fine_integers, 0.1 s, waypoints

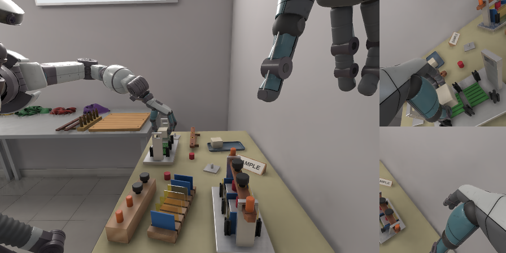R 680 -612 430, 0 0 -100, 100 0 0, 119, tips 21 -14 152, 30 130 154, 6 130 155. L 676 175 107, 0 0 -100, -91 42 0, 46, tips 22 -24 154, 34 -91 155, 9 -90 154. Base. Camera 446 -784 461, 35 88 -32, 93 -37 -2
67969,-61156,42998,-22209,-22216,22,11900,2131,-1357,15191,2994,12958,15361,575,13026,15451,67567,17527,10748,-16949,26439,0,4627,2199,-2378,15365,3369,-9071,15489,941,-9019,15446,0,0,0

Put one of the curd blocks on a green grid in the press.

67923,-61107,43053,-22210,-22221,-4,11900,2125,-1353,15192,2996,12954,15362,572,13023,15453,67555,17531,10790,-16934,26434,62,4376,2212,-2695,15338,3344,-9034,15435,939,-8934,15476,20,-50,3
